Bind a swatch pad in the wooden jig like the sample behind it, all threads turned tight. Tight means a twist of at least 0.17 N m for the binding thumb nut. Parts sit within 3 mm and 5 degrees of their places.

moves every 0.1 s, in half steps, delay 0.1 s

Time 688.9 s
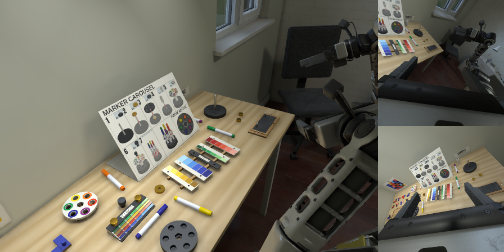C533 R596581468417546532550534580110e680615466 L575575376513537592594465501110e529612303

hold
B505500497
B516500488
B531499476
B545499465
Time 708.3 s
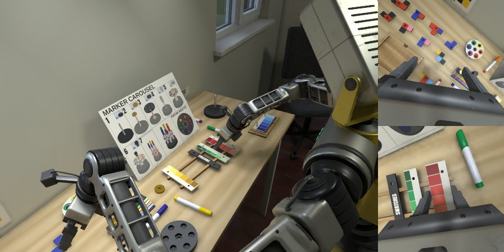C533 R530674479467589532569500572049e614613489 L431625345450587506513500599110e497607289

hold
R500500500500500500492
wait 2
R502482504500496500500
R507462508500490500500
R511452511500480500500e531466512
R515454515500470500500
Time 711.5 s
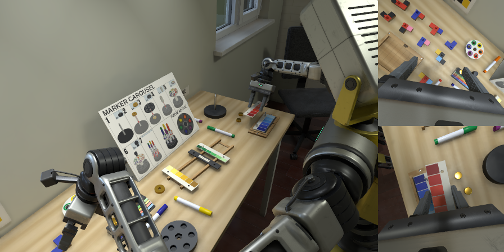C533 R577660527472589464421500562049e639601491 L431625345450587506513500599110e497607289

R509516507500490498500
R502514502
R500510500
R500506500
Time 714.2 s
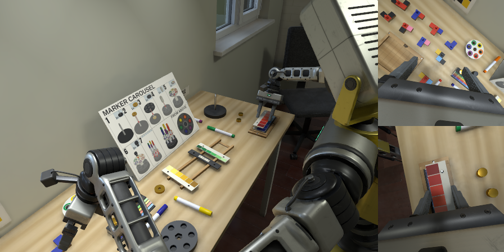C533 R586669518474589463417499555049e649602489 L431625345450587506513500599110e497607289

hold
R500502502
R496502500
R498502498
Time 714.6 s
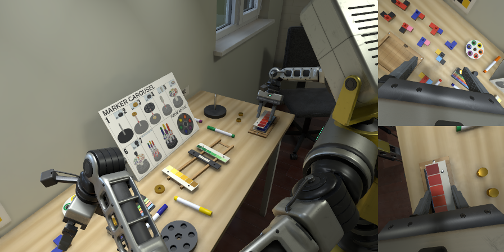C533 R586669518474589462417499555049e649602489 L431625345450587506513500599110e497607289

R502502498
R502502500
R500504502
hold
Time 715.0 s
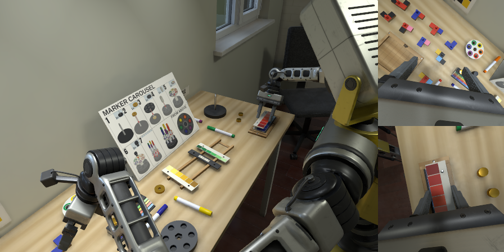C533 R586670518474589463417499556049e649602488 L431625345450587506513500599110e497607289

hold
hold
R500506500
R500510500
R500512500
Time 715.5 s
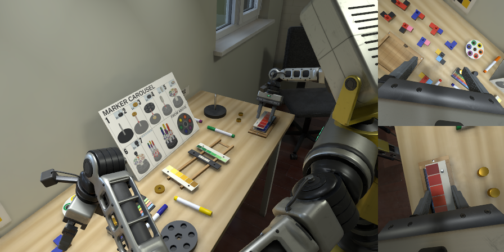C533 R586670518475589463417500555049e649602489 L431625345450587506513500599110e497607289

R500508500
R500506500
R500504500500500500510
R500502500500500500508
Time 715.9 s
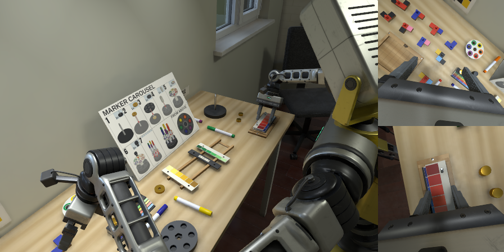C533 R586672518474589463417499555049e648603489 L431625345450587506513500599110e497607289

hold
hold
R500498500
R500492500
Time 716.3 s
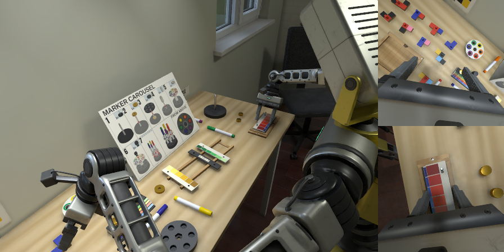C533 R586673518474589463417499555057e648603489 L431625345450587506513500599110e497607289

R498482498
R491464493500504500500
R483448485500510500500
R464440469500520500500
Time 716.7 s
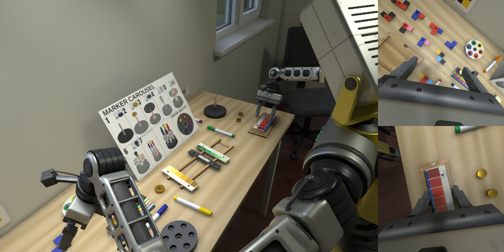C533 R585667517474589463418499557057e649602488 L431625345450587506513500599110e497607289

R446442454498530502500
R433458441498536502500
R425474436498538502500
R421490432498538502500
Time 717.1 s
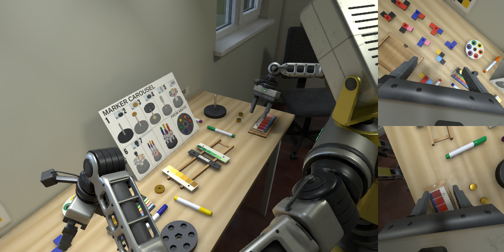C533 R573656506465589470433499574057e654599487 L431625345450587506513500599110e497607289

R421500432498538502500
R423504432498540502500e475500510
R423506432498540502500
R421504432498538502500
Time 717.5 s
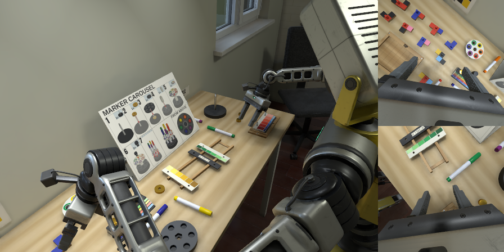C533 R556656491457588481457499590057e651599488 L431625345450587506513500599110e497607289

R421506432498538502500
R423504432498538502500
R425504432498538502500
R425506434498540502500
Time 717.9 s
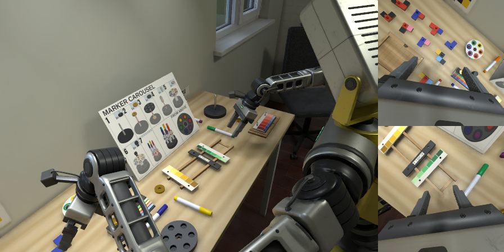C533 R539657476452587492483499599057e638602491 L431625345450587506513500599110e497607289

R423506434498540502500e400518502
R423506434500540502500e387516493
R423504434500540502500
R425504434500538504500
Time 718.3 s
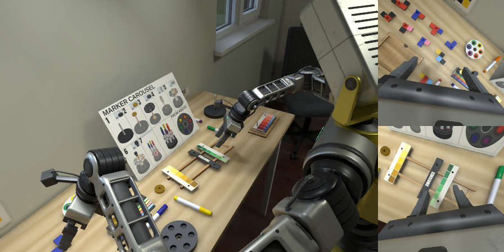C533 R522659461451587507512499599057e617606491 L431625345450587506512500599110e497607289

R425504434500538504500
R427506433500538502500
R427508433500538502500
R427510431500538502500
